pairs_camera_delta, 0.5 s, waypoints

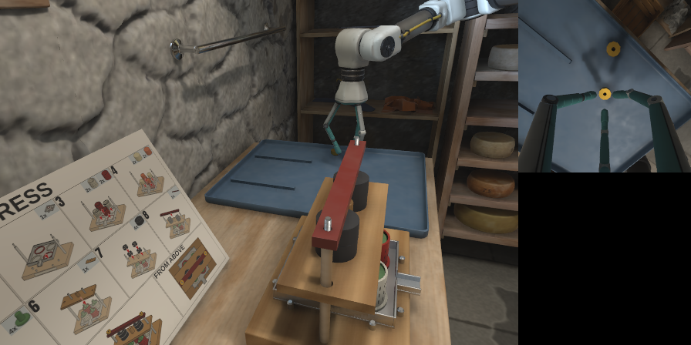R 258 -64 1000, 5 90 43, 98 4 -21, 37, tips 0 -25 199, 21 12 200, -21 12 199. Base. Camera 453, -6 -90 -43

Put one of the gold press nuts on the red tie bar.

position x=+2 y=+32 z=+17 rotation rx=+0.1 ry=+0.3 rz=-0.5 grip=+1 thumb thumb_x=+0 thumb_y=+0 thumb_z=+0 index index_x=+1 index_y=+0 index_z=+0 middle middle_x=+0 middle_y=+0 middle_z=+0 | base forward=+0 left=+0 turn_left=+0.0
